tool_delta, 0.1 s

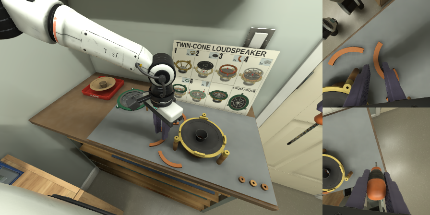R 367 184 178, 0 100 0, 72 0 -69, 29. L 1 400 264, 0 100 -1, -66 0 75, 27. Base. Head 15 45. Camera 476, 0 71 71, 100 0 0

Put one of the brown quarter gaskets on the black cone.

R500500500500500500490 L500500509500500500500 B500500500
